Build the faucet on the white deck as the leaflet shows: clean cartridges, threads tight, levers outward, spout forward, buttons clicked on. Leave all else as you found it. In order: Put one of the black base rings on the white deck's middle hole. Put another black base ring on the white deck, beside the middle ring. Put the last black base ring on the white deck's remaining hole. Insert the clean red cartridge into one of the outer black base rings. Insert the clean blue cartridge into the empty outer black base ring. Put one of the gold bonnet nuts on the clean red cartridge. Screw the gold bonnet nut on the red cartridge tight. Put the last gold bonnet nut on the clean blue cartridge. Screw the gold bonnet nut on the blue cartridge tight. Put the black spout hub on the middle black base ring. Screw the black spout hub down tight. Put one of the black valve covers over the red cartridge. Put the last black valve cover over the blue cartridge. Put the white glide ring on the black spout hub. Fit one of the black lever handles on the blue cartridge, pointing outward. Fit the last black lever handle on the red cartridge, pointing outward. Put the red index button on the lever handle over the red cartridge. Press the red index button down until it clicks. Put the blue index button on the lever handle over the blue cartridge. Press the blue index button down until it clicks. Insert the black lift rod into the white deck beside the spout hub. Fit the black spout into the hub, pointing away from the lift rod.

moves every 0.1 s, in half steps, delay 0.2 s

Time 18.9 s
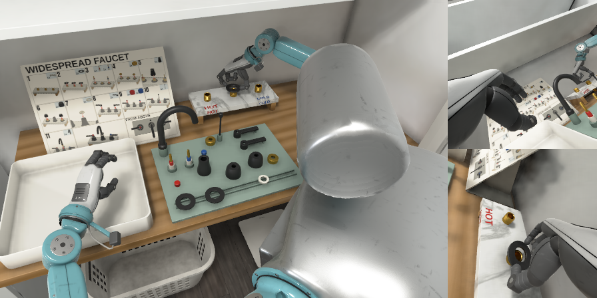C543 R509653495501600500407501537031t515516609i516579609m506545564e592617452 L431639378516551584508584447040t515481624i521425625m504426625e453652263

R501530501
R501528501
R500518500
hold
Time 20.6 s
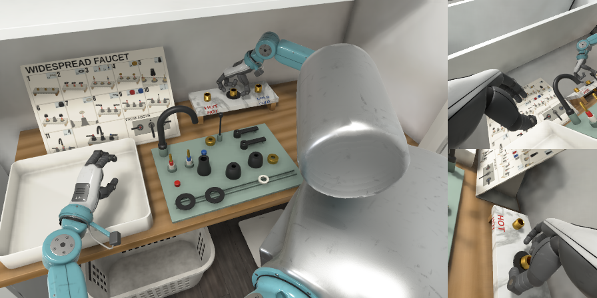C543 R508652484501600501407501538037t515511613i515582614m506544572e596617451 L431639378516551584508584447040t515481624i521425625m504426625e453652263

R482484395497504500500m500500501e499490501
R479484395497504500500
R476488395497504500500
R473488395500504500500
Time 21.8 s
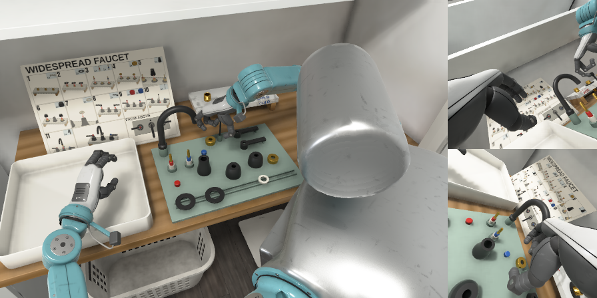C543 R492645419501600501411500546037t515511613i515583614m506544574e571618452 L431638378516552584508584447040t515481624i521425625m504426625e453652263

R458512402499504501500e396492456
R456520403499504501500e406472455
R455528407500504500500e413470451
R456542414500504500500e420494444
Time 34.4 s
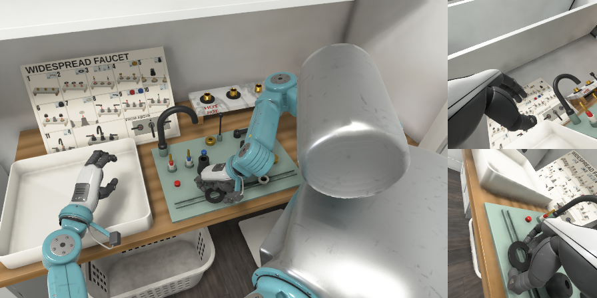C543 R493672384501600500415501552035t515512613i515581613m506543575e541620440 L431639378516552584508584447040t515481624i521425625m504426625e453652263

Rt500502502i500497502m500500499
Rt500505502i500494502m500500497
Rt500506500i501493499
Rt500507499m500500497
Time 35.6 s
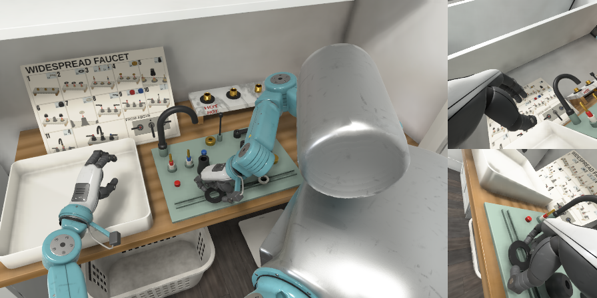C543 R493671384501600500415501552032t515514611i516579612m506543566e541620440 L431639378516551584508584447040t515481624i521425625m504426625e453652263

R500478500
R500478500m500501499
R501472501
R503456506e503468506
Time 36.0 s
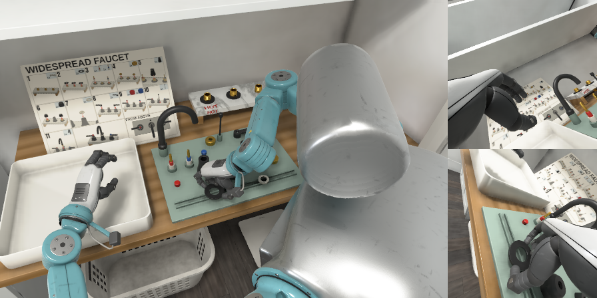C543 R493667384501600500415501552032t515514611i516579612m506543564e541618440 L431639378516551584508584447040t515481624i521425625m504426625e453652263

R504442516e514458512
R511432537e539454526
R522430560
R528440581
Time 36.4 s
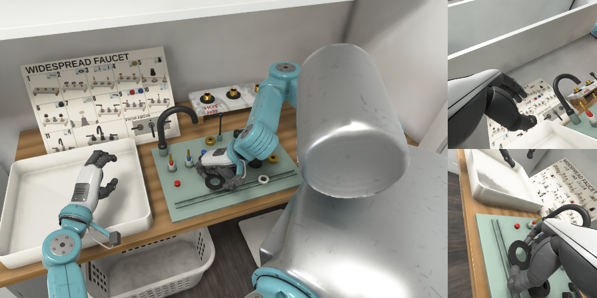C543 R494657387500600500415500552033t515514611i516579612m506544563e542612441 L431638377516551584508584447040t515481624i521425625m504426625e453652263

R531454592
R532466597
R534474601
R535482602
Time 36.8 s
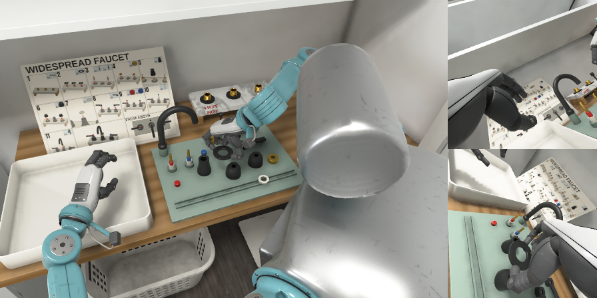C543 R500646404500600500415500552033t515514611i516579612m506544563e561606450 L431639378516551584508584447040t515481624i521425625m504426625e453652263

R535488602e617500503
R534492604e609500495
R534494604
R537498604
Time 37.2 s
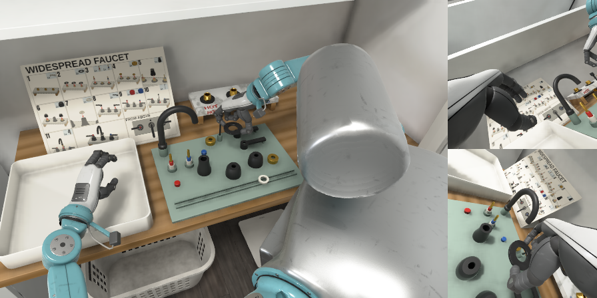C543 R507642426501600500415501552033t515514611i516579612m506544563e586606453 L431639378516551584508584447040t515481624i521425625m504426625e453652263

R537500604
R535502602
R534504604
R535506605
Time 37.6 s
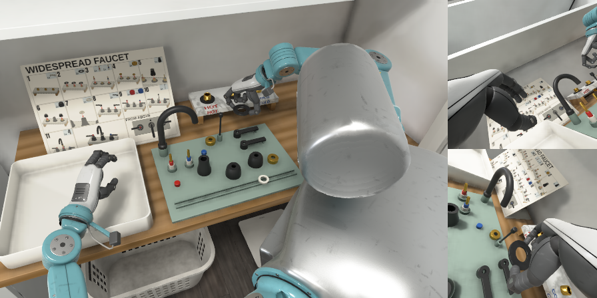C543 R515641448500600500415501552033t515514611i516579612m506544563e605607450 L431639378516551584508584447040t515481624i521425625m504426625e453652263

R535508605
R535510602
R535512602
R535516602
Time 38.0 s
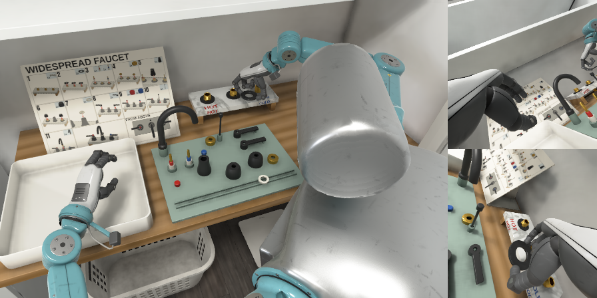C543 R522643470501600499415501552033t515514611i516579612m506544563e613608447 L431639378516551584508584447040t515481624i521425625m504426625e453652263

R534520601
R532524594
R528528584
R520530561
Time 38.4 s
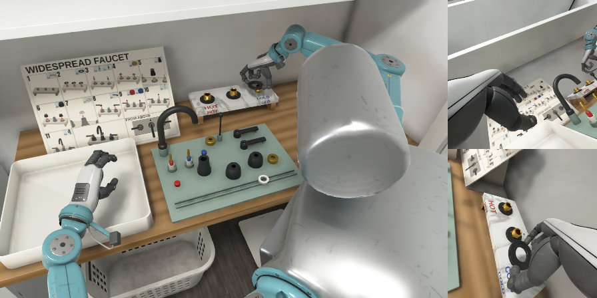C543 R529646489500600499415501552033t515514611i516579612m506544563e614609446 L431639378516551584508584447040t515481624i521425625m504426625e453652263

R512530538
R505520517
hold
hold
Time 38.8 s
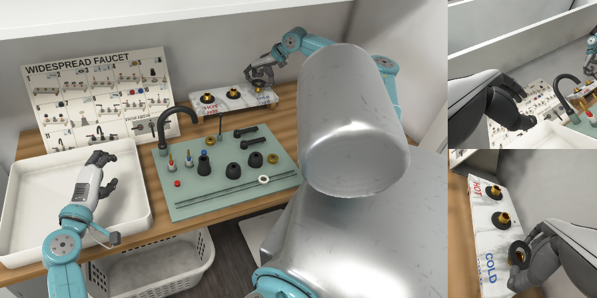C543 R533653503501600500415501552033t515514611i516579612m506544563e611610448 L431639378516552584508584447040t515481624i521425625m504426625e453652263

hold
R503502500501500499500
R503504500503500497500
R500508500
R500512500
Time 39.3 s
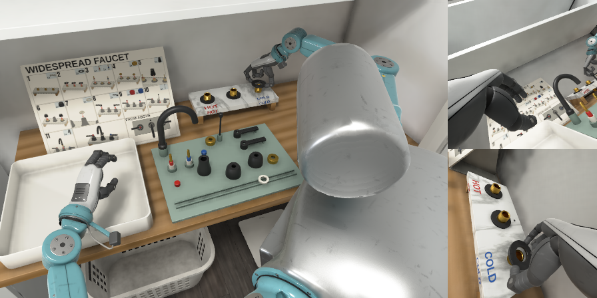C543 R534653503501600500415501552033t515514611i516579612m506544563e611610448 L431639378516552584508584447040t515481624i521425625m504426625e453652263

R500518500
R500520500
R500520500
R500520500
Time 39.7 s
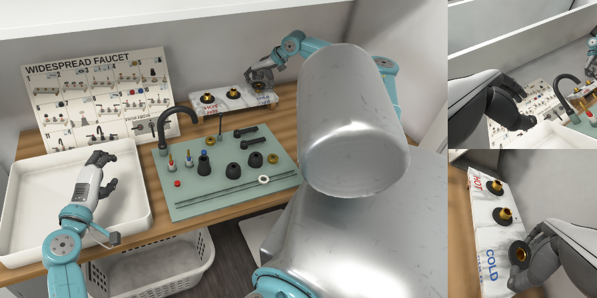C543 R534656503502600501415501552033t515514611i516579612m506544563e611611447 L431639378516551584508584447040t515481624i521425625m504426625e453652263

hold
R500504500
R500500500
hold
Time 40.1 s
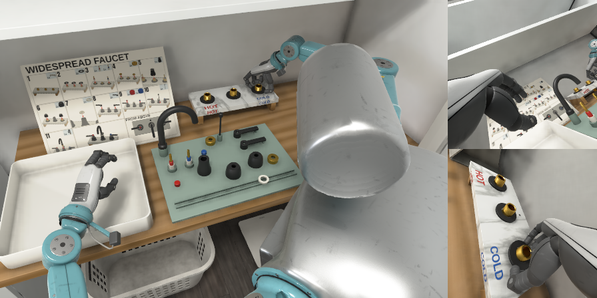C543 R534659503502600501415501552033t515514611i516579612m506544563e611611447 L431639378516551584508584447040t515481624i521425625m504426625e453652263

Rt500504500i501495499m500501499
R500498500t500501500i500498500m500501500
R500496500t500500501i500500501m500499500
R500494500t500499502i500501502m500499501
R500494500t500499503i500502504
R500496500t500499503
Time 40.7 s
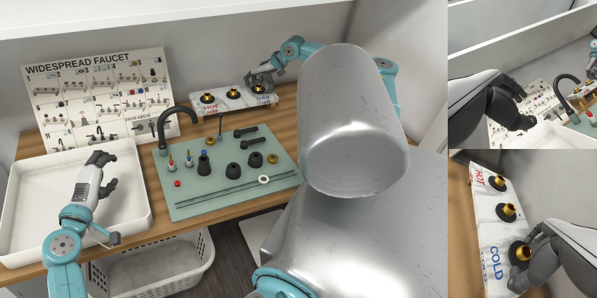C543 R534659503502600501415501552035t515513612i516580612m506545563e611611447 L431639378516551584508584447040t515481624i521425625m504426625e453652263

R500496500t500498502i500501502m500500501
R500486500i500501501m500499505
R500476500i500502500m500500506
R500472500t500499500m500500506
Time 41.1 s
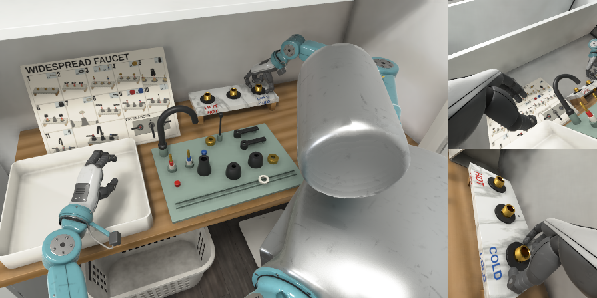C543 R534658503502600501415501552037t515511615i515582616m506544564e611611447 L431639378516551584508584447040t515481624i521425625m504426625e453652263

R500476500m500500505
R500486500m500500504
hold
R500500500
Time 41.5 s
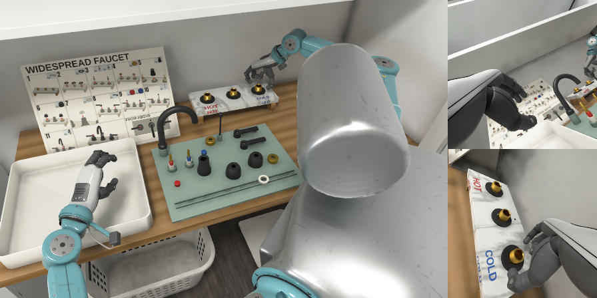C543 R534653503502600501415501552039t515510615i515584616m506543571e611610447 L431639378516551584508584447040t515481624i521425625m504426625e453652263

Rm500500501
hold
Rt500498502i500503503m500500504
Rt501491506i501510507m499502520
Rt500485508i504513508m498523542
Rt496483505i505514505m498555544
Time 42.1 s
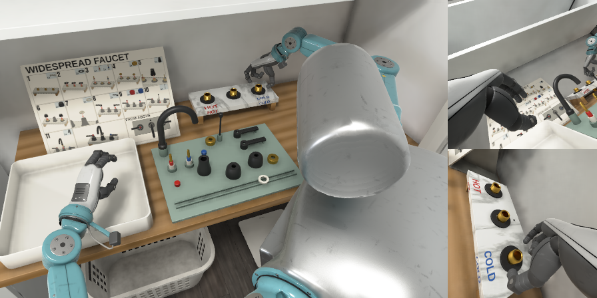C543 R534652503502600501415501552042t515508617i515587619m506543577e611610448 L431639378516551584508584447040t515481624i521425625m504426625e453652263

Rt500489502i504507502m499553527
Rt501493499i502505499m500535508
Rm500517500
hold
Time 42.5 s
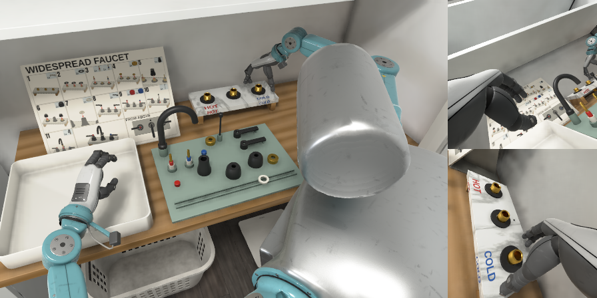C543 R534653503502600501415501552094t514490624i520603625m504595626e611610448 L431639378516551584508584447040t515481624i521425625m504426625e453652263

hold
hold
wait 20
R499496499t499503501i501502500
R500480492t499512502i501497500m500494500
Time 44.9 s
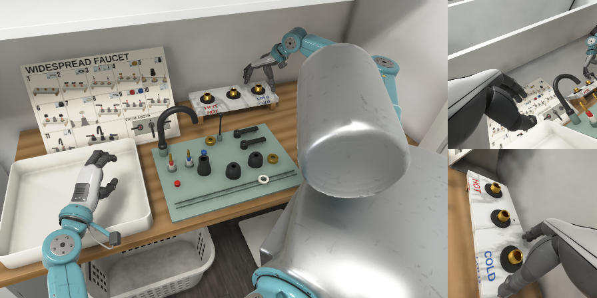C543 R534653503502600501415501552096t516487623i521601626m504606626e611610448 L431639378516551584508584447040t515481624i521425625m504426625e453652263

R502462479t500517502i500491500m500488500
R502452453i500489500m500489500
R501448429t500509500i500490500m500489500
R497452411t500508500i500490500m500488500
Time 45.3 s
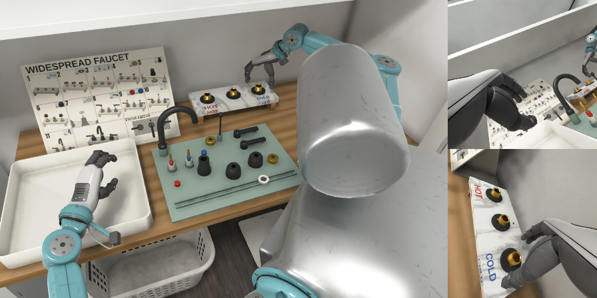C543 R534647500502600501415501552080t515501625i521595626m504597626e612609447 L431639378516551584508584447040t515481624i521425625m504426625e453652263

R492460402t500510500i500489500m500488500
R485466398t500509500i500490500m500488500
R478470396t500508500i500489500m500488500
R471474398t500508500i500488500m500488500
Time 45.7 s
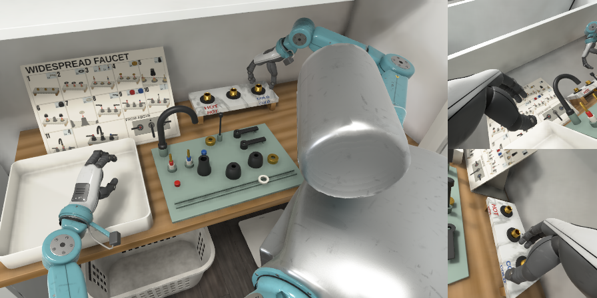C543 R533638481502600502415501553055t515512625i521581626m504583626e618607444 L431639378516551584508584447040t515481624i521425625m504426625e453652263

R465476400t500509500i500494500m500489500
R458480402t500509499i500494499m500494499
R451482403t500505499m500497499
R444486407499500501500e429490527
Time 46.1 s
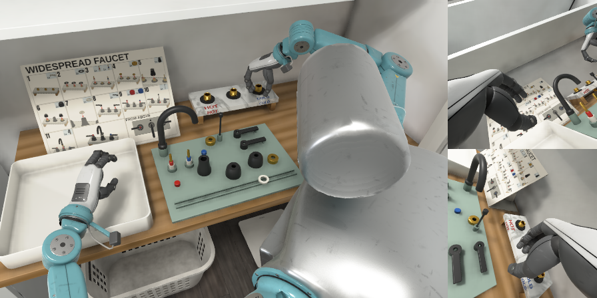C543 R527632459502600502415500553032t515522625i521570626m504568626e617607445 L431639378516551584508584447040t515481624i521425625m504426625e453652263

R438488410t500504499i500496500m500498500e415488527
R432490415t500499500i500501500m500501500
R425494420497500500500t500503500i500499500m500499500
R421496427t500500501i500501500m500500501
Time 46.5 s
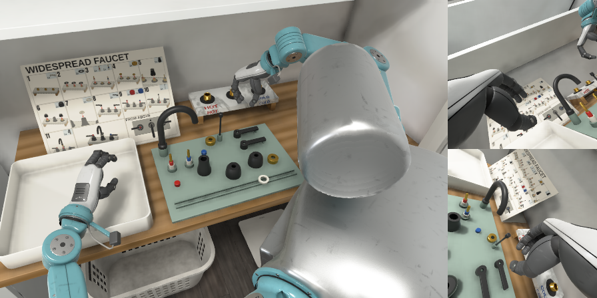C543 R514629440501600502415500553023t515527624i521565625m504566625e602605450 L431639378516552584508584447040t515481624i521425625m504426625e453652263

R416500431t500502500i500498500m500499500
R411506436t500499500i500501500
R406510443e390492481
R405516450500500503500m500501500e400494474
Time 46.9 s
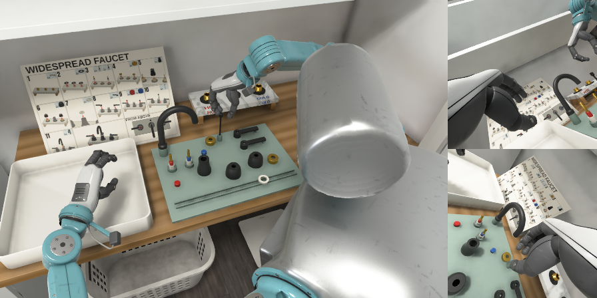C543 R497629424501600501415501553022t515528624i521565625m504566625e577604453 L431639378516552584508584447040t515481624i521425625m504426625e453652263

R405522456
R403532463
R406542472
R420556480
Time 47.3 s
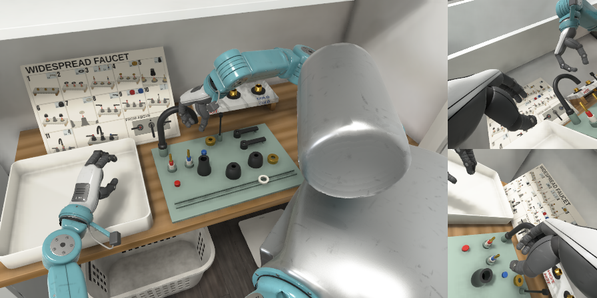C543 R477633414501600500415501553025t515527624i521567625m504566625e555603447 L431639378516552584508584447040t515481624i521425625m504426625e453652263

R437564489
R460560497
R482550498
R494528500
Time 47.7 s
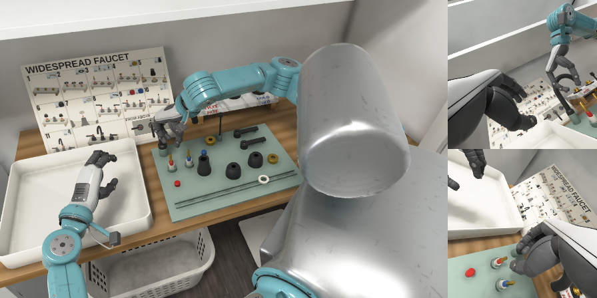C543 R461644410501600500415501553025t515527624i521567625m504567625e541608440 L431639378516552584508584447040t515481624i521425625m504426625e453652263

hold
hold
hold
R501520501e507504504
R501540501
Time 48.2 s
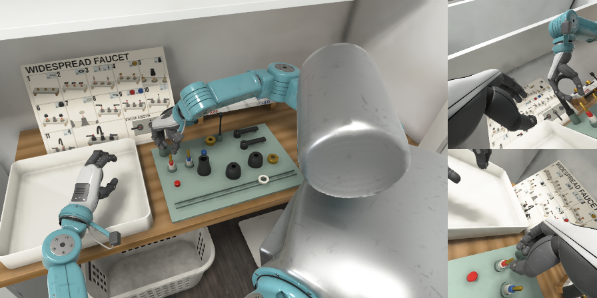C543 R460649410500600500415500553025t515527624i521567625m504567625e540612440 L431638378516552584508584447040t515481624i521425625m504426625e453652263

R500550500
R500552500
R500544500
R500534500
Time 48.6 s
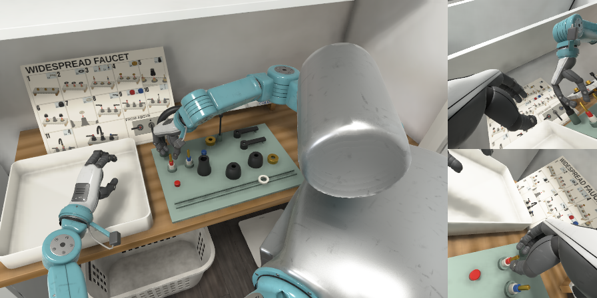C543 R460656410500600500415500553025t515527624i521567625m504567625e541615440 L431639378516552584508584447040t515481624i521425625m504426625e453652263

R500518500
hold
hold
R500500500t500503500i500499500m500498500
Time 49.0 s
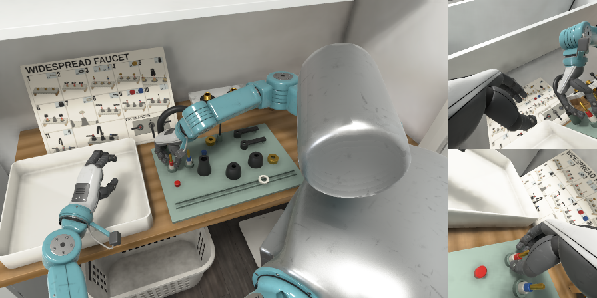C543 R460663410500600500415500553025t515527624i521567625m504567625e541619440 L431639378516552584508584447040t515481624i521425625m504426625e453652263

Rt500505500i500496500m500495500
hold
Rt500504500i500496500m500495500
Rt500504500i500496500m500495500
Rt500504500i500496500m500495500
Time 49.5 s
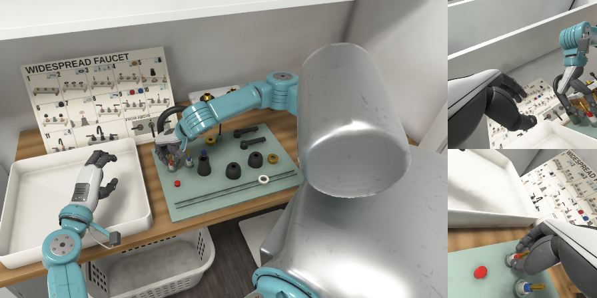C543 R460663410500600500415500553016t515532624i521563625m504562625e541619440 L431639378516551584508584447040t515481624i521425625m504426625e453652263

Rt500504500i500496500m500495500
Rt500504500i500496500m500495500
Rt499499500i500496500m500500499
Ri500495500m500501499
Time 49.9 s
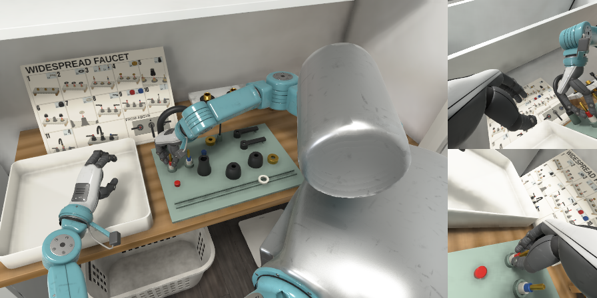C543 R460663410500600500415500553008t516535625i521558625m504557626e541619440 L431639378516551584508584447040t515481624i521425625m504426625e453652263

Rt500503499i500499500m500498499
Rt501512497i500497498m500495499
Rt502517495i499494497m500494498
Ri499493497
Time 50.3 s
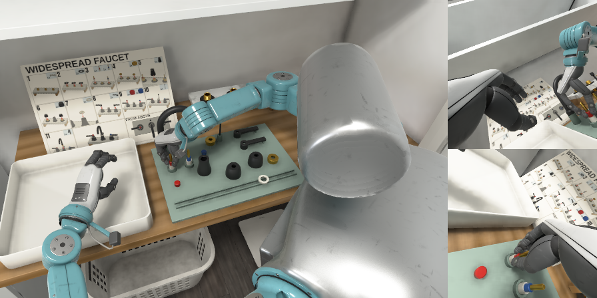C543 R460663410500600500415500553007t515534625i521556626m504557625e541619440 L431639378516551584508584447040t515481624i521425625m504426625e453652263

R500498500m501494497
R501478501i500492497
R501454501t500513495
R507430502e504460507
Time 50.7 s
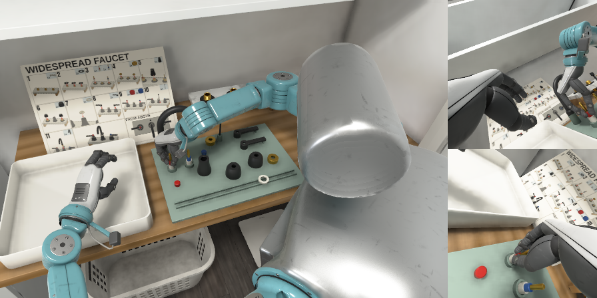C543 R460663410500600500415500553004t516537624i521556625m504556625e541619440 L431639378516551584508584447040t515481624i521425625m504426625e453652263

R515416504e510452510
R531408512e521452516
R548410518e535456522
R563420528m501493497e552462528
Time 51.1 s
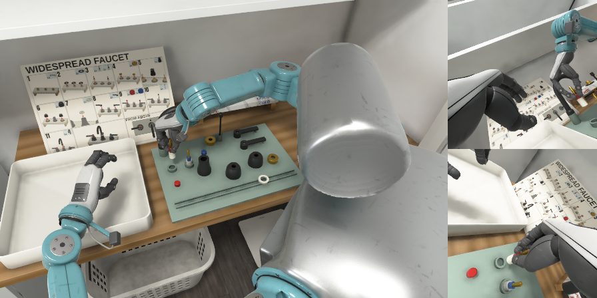C543 R462647411500600500415500553003t517538624i522555625m504556625e542612441 L431639377516551584508584447040t515481624i521425625m504426625e453652263

R573434538t500515495i499491497m501492497e566470531
R578450549t500517494i498490496m500491496
R581464561i498489496
R577478571t500518493
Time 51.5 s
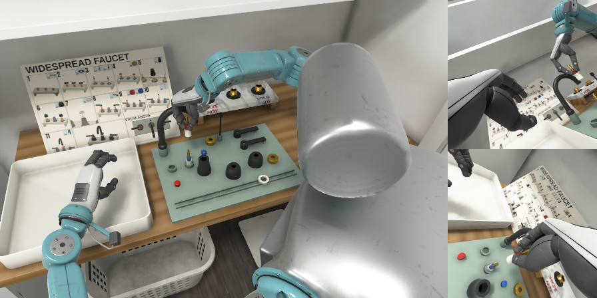C543 R476632417500600500415499553003t517538624i522555625m504556626e552604446 L431638377516551584508584447040t515481624i521425625m504426625e453652263

R569490580
R558500589
R545508595
R531516601
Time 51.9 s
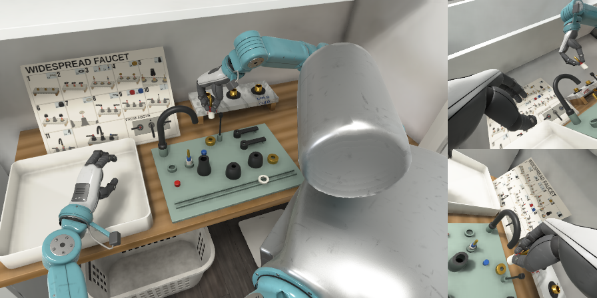C543 R492628433500600500415500553003t516538624i520555625m503556625e571604452 L431639378516551584508584447040t515481624i521425625m504426625e453652263

R517522604
R501526605500500500500e525510500
R488528603e506506500
R476530601e482508501
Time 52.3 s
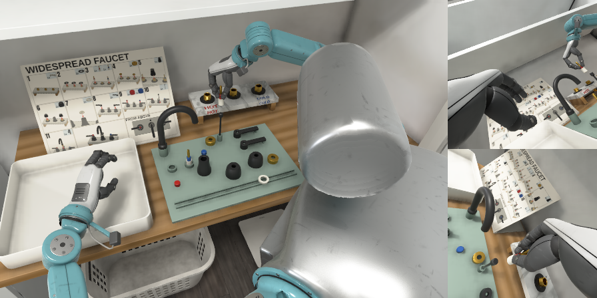C543 R497631454500600500415500553003t516538624i520555625m503556625e585607453 L431638378516551584508584447040t515481624i521425625m504426625e453652263

R467530596e467508501
R460530588t499517493
R456526578
R462524556
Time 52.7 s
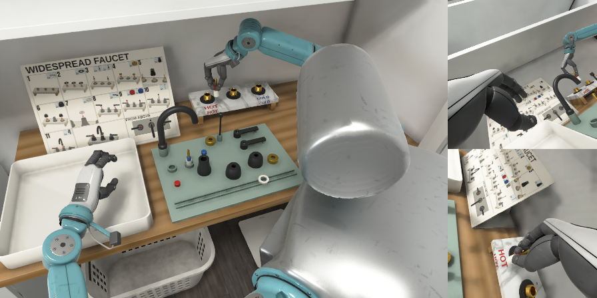C543 R492637475500600499415501552003t516538624i520555625m503556625e583609453 L431639378516552584508584447040t515481624i521425625m504426625e453652263

R471520536
R484514518
Rt498511496i500493497m502493496
R499500499
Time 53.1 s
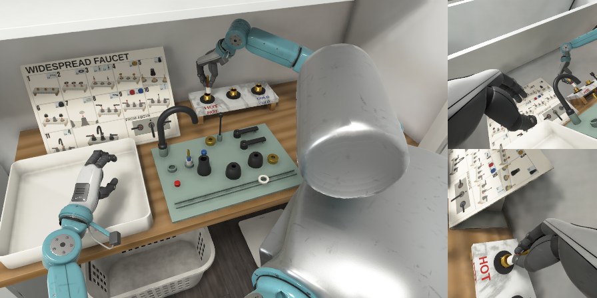C543 R485642486500600500415500552003t516538624i520555625m503556625e574610452 L431639378516552584508584447040t515481624i521425625m504426625e453652263

hold
Rt498513496i500494498m500493497
hold
R500500500501500501500
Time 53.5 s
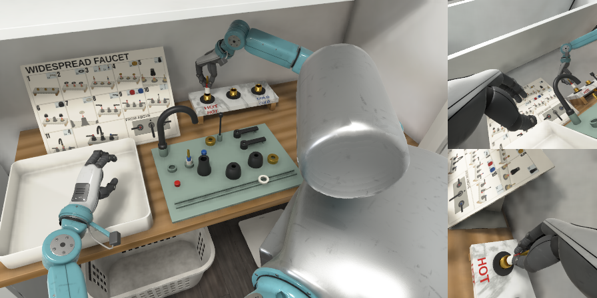C543 R485642487500600500415500553004t516537624i521554625m505556625e573611452 L431639378516551584508584447040t515481624i521425625m504426625e453652263

R499500499504500501500
R500502497504500501500i499494497m501492496
R500502497506500500500t499513495m501491496
R500506497504500501500t499514495i499494497
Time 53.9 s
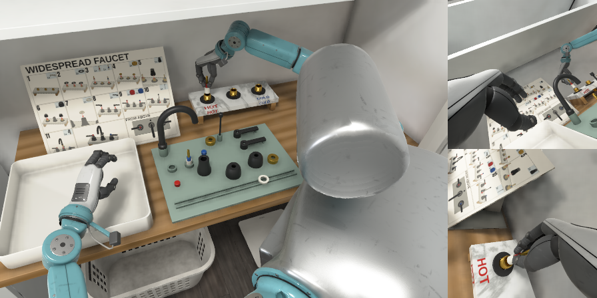C543 R485642486499600502415499553003t515537624i522555625m504556625e573611452 L431639378516552584508584447040t515481624i521425625m504426625e453652263

R500512500
R500518500i499493498
R500522500t500515494m501491495
R500526500i499492497
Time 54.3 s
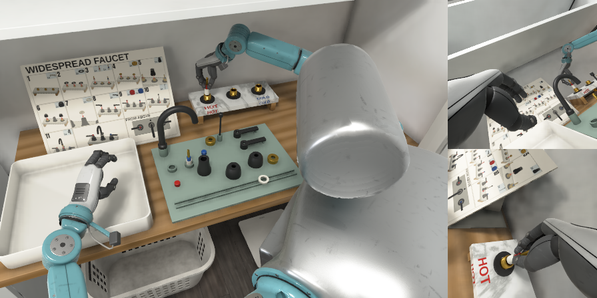C543 R485644486499600504415497553003t515537624i521555624m504556625e575612453 L431639378516551584508584447040t515481624i521425625m504426625e453652263

R500526500m501490495
R500520500t500516494
R500510500
Rt500517494
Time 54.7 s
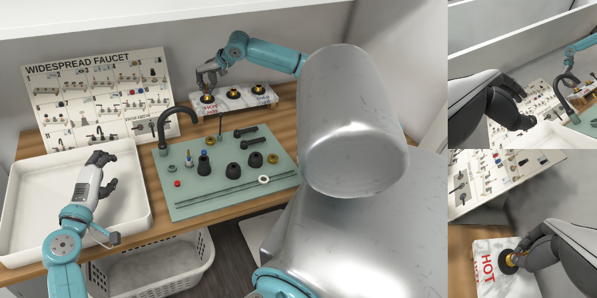C543 R485649486499600504415497552003t515537624i521554625m504556625e575614452 L431639378516551584508584447040t515481624i521425625m504426625e453652263

hold
Rt500518494i499492497
Rt500509497i500496498m500495497
Rt500500499i500499500m500499500
Rt500499500i500501500m500501500
Rt500499500i500502500m500502500
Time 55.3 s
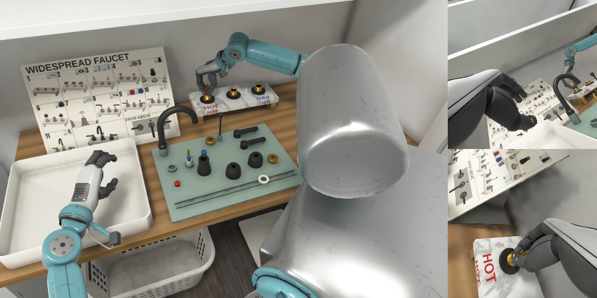C543 R485650486499600504415497552004t515537624i521554625m504556625e575614452 L431639378516551584508584447040t515481624i521425625m504426625e453652263

R500488500t500498500i500502500m500502500
R500466500t500498500i500503500m500502500
R499446499t500492500i500509500m500509499
R500440497t500494500m500508500
